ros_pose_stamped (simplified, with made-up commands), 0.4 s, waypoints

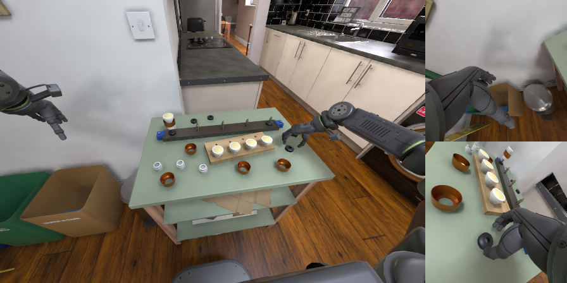R 518 -430 39, 1 0 -100, 58 82 1, 46, tips 12 10 104, 20 68 105, 5 69 105, -8 34 55, -18 33 50. L 527 380 222, 0 0 -100, -88 -48 0, 81, tips 13 10 103, 18 -89 104, 3 -90 105, -11 -90 102, -24 -88 86. Base. Head -9 44. Camera 134 -13 489, 70 -11 -70, -15 -99 0
right_pose: {position: {x: 0.5184, y: -0.4303, z: 0.0395}, orientation: {x: 0.303, y: 0.953, z: 0.003, w: 0.002}}
right_gripper: {position: 0.0460}
right_thumb: {thumb_x: 0.0123, thumb_y: 0.0098, thumb_z: 0.1044}
right_index: {index_x: 0.0199, index_y: 0.0684, index_z: 0.1052}
right_middle: {middle_x: 0.0053, middle_y: 0.0685, middle_z: 0.1049}
right_ring: {ring_x: -0.0084, ring_y: 0.0343, ring_z: 0.0551}
right_little: {little_x: -0.0182, little_y: 0.0328, little_z: 0.0498}
left_pose: {position: {x: 0.5271, y: 0.3795, z: 0.2220}, orientation: {x: -0.860, y: 0.511, z: -0.001, w: 0.000}}
left_gripper: {position: 0.0806}
left_thumb: {thumb_x: 0.0126, thumb_y: 0.0103, thumb_z: 0.1033}
left_index: {index_x: 0.0177, index_y: -0.0890, index_z: 0.1043}
left_middle: {middle_x: 0.0033, middle_y: -0.0895, middle_z: 0.1052}
left_ring: {ring_x: -0.0105, ring_y: -0.0901, ring_z: 0.1021}
left_little: {little_x: -0.0237, little_y: -0.0879, little_z: 0.0857}
base: {forward: 0.0000, left: 0.0000, turn_left: 0.000}
head: {pan: -0.152, tilt: 0.776}

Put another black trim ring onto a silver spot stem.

right_pose: {position: {x: 0.5191, y: -0.4307, z: 0.0123}, orientation: {x: 0.302, y: 0.953, z: -0.001, w: 0.001}}
right_gripper: {position: 0.0435}
right_thumb: {thumb_x: 0.0126, thumb_y: 0.0118, thumb_z: 0.1044}
right_index: {index_x: 0.0200, index_y: 0.0674, index_z: 0.1056}
right_middle: {middle_x: 0.0053, middle_y: 0.0673, middle_z: 0.1049}
right_ring: {ring_x: -0.0084, ring_y: 0.0333, ring_z: 0.0551}
right_little: {little_x: -0.0180, little_y: 0.0328, little_z: 0.0499}
left_pose: {position: {x: 0.5271, y: 0.3794, z: 0.2220}, orientation: {x: -0.860, y: 0.511, z: -0.001, w: 0.000}}
base: {forward: 0.0000, left: -0.0001, turn_left: 0.000}
head: {pan: -0.154, tilt: 0.776}
